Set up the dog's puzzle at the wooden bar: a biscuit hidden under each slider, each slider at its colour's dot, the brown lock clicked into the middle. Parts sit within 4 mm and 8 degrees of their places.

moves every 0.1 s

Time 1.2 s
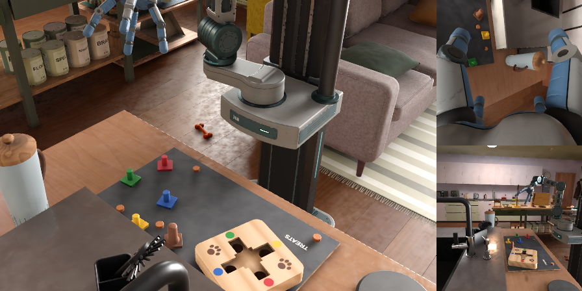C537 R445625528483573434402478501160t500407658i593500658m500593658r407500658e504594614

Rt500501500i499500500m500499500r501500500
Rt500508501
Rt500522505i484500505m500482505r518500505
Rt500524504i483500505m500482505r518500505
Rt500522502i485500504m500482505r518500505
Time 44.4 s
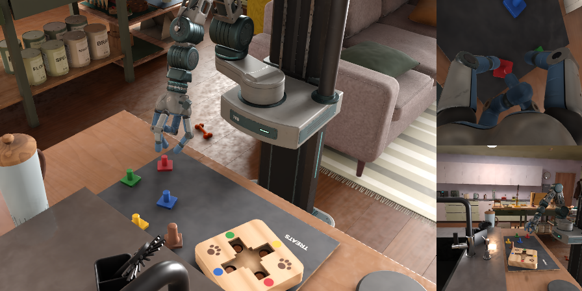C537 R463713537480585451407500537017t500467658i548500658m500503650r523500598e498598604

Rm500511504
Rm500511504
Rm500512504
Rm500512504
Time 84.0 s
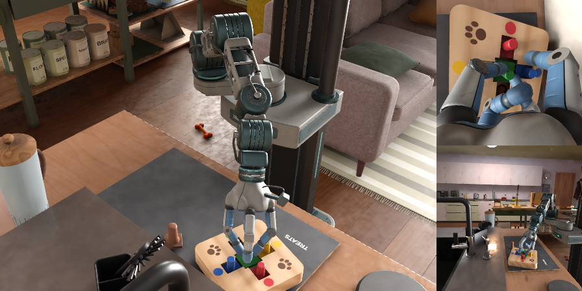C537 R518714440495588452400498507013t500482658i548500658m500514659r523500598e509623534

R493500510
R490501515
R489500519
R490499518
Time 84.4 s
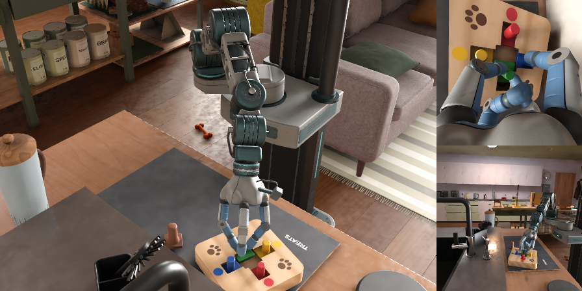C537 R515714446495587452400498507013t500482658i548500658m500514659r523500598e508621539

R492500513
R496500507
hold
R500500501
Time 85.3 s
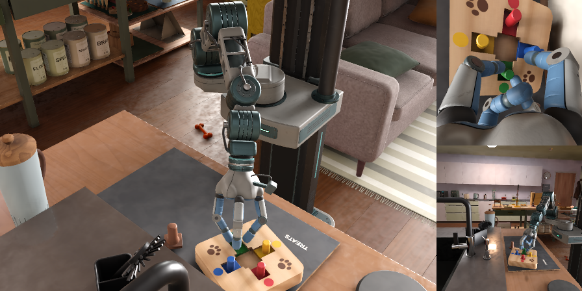C537 R513714449495588452400498507024t500474657i548500658m500518659r523500598e506619542

Rt500494500m500507500
Rt500498502m500507499
Rt500501502m500507499
hold
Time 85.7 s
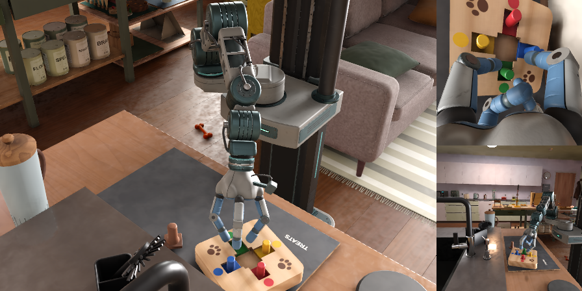C537 R513714449495588452400498507037t500470657i548500658m500526658r523500598e506619542

Rm500503499
hold
hold
R498491501500502500500
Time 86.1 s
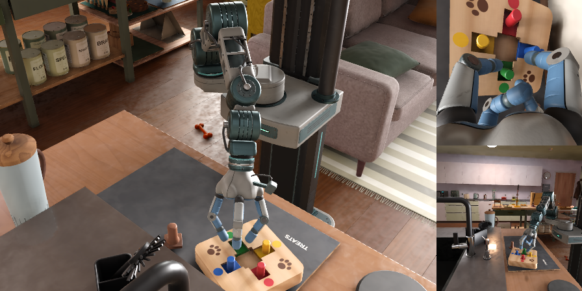C537 R512714449495588452400498507038t500471657i548500658m500528658r523500598e506619542

R495481502499503500500
R486473505498505500500
R475472509498507500500
R463477512498508500500e488491521
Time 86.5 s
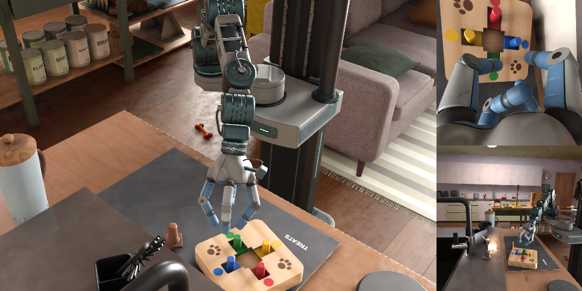C537 R505703452491586450401498515038t500471657i548500658m500529657r523500598e505614547

R456487514498508500500
R453497515498508500500
R454504515498508500500
R456510515498508500500
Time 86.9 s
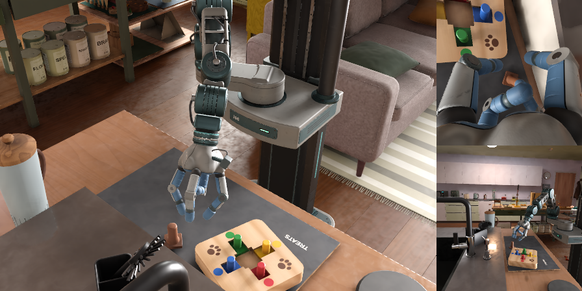C537 R486702458485585449404499527038t500471657i548500658m500529657r523500598e499612554

R460514513498507500500
R472517509498506500500
R483516505498504500500
R493510503499502500500
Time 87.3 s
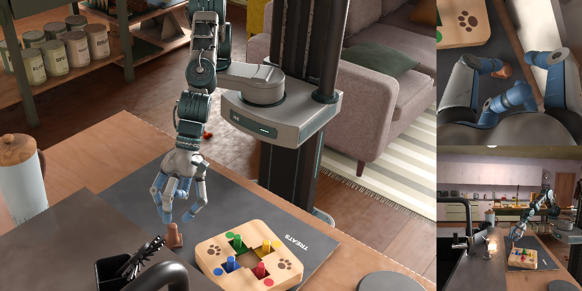C537 R475709462481583448406500534038t500471657i548500658m500529657r523500598e495614555

hold
hold
hold
R498508497
R496517494
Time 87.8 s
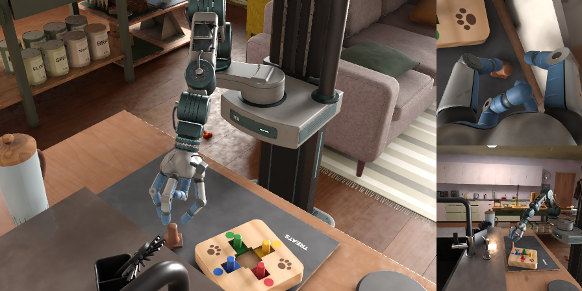C537 R475710462481583448406500534038t500471657i548500658m500529657r523500598e494615555

R496520494
R497516496
R499509499
R500504500
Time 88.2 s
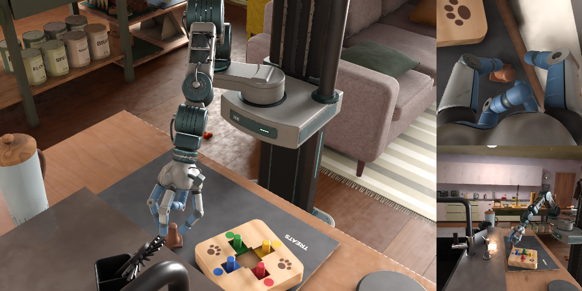C537 R473716460481583448406500534038t500471657i548500658m500529657r523500598e493619551

hold
hold
hold
Rt500507500m500493501
hold
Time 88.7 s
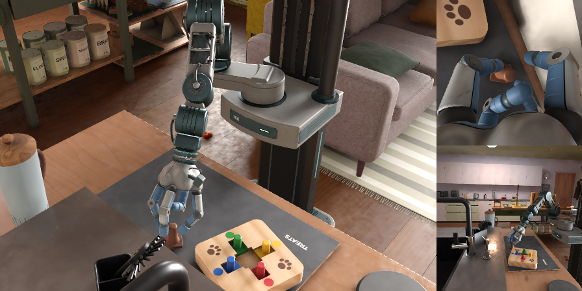C537 R473717460481583448406500534032t500475657i548500658m500526658r523500598e493619551

Rt500505500m500493501
Rm500492499
hold
hold
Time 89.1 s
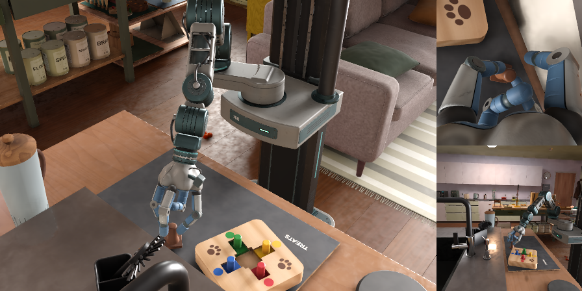C537 R473717460481583448406500534022t500478657i548500658m500518658r523500598e493619551

Rm500495499
Rm500493498
Rt500501500m500491498
Rt500502500m500491497
Rt500504500m500491496
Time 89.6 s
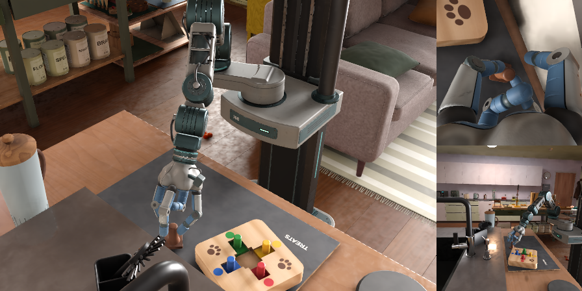C537 R473717460481583448406500534020t500476658i548500658m500515658r523500598e493619551

R500500500t500506499m500492495
hold
R501495500500499500500
R502486499500497500500
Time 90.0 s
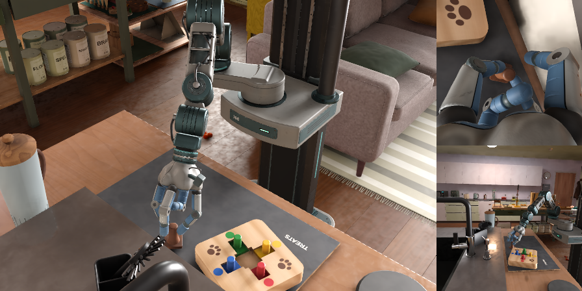C537 R473716460482583448406500533020t500477659i548500658m500516658r523500598e493618551

R509474495500495500500e502493509
R520464490500492500500
R531461485500490500500
R539463481500489500500
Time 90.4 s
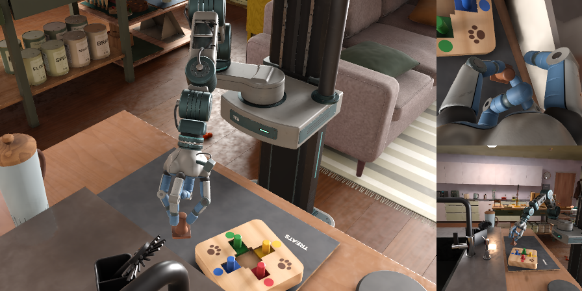C537 R481703456487583446403500523019t500477659i548500658m500515657r523500598e495614554

R543469479500489500500
R547474478500489500500
R549482477500489500500
R551492476500489500500
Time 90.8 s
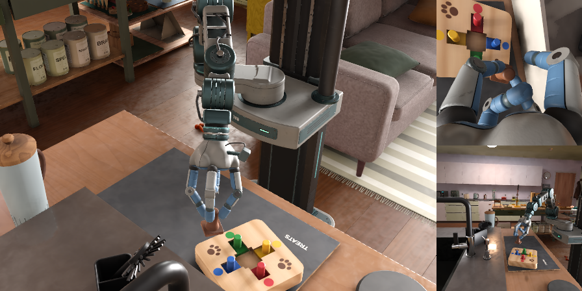C537 R500692447496583445400500507019t500477659i548500658m500515657r523500598e500612550

R547507478500490500500
R538524481500490500500e511518478
R525532487500491500500
R512530494500493500500
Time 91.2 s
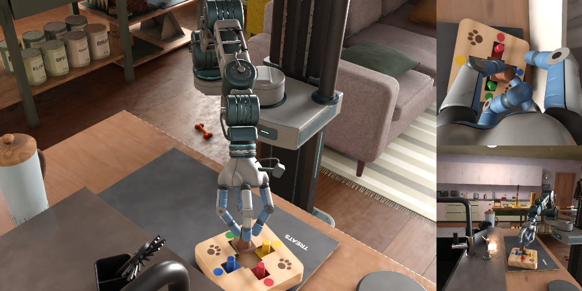C537 R517700439503584446400500493019t500477659i548500658m500515657r523500598e504618541

R504519499499496499500
R500509501
hold
hold
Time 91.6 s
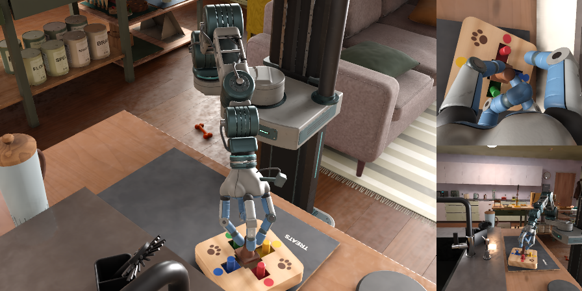C537 R518704439506583445401500490019t500477659i548500658m500515657r523500598e504620539

R500502500501498498500
R500503499501496496500
R499505499501497496500
R499507500
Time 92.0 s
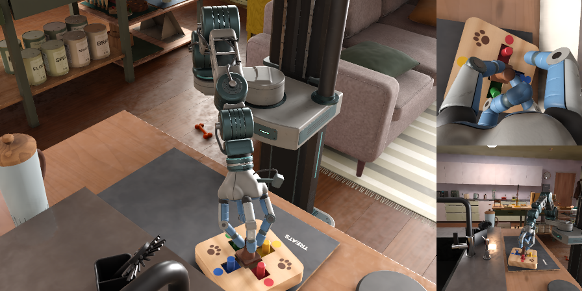C537 R518706438511584446401504486019t500477659i548500658m500515657r523500598e502621538

R500509501
R500510500
R500509500
R500507500
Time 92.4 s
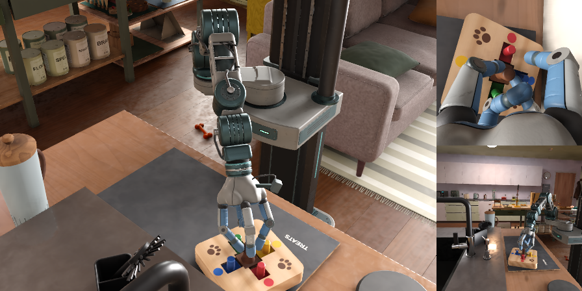C537 R518710438512584446401505486019t500477659i548500658m500515657r523500598e502622537

hold
hold
R500502500
hold
hold
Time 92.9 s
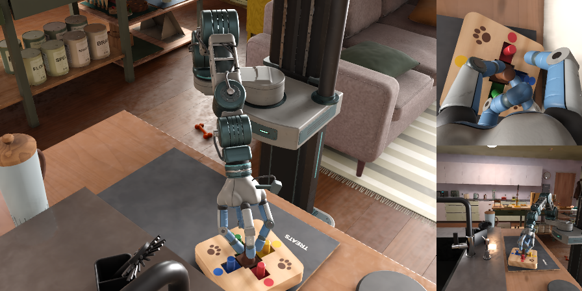C537 R518710438512583446401505486019t500477659i548500658m500515657r523500598e502622537

Rt500486500m500507500
Rt500489498
Rt500490497m500507500
Rt500498499m500507499
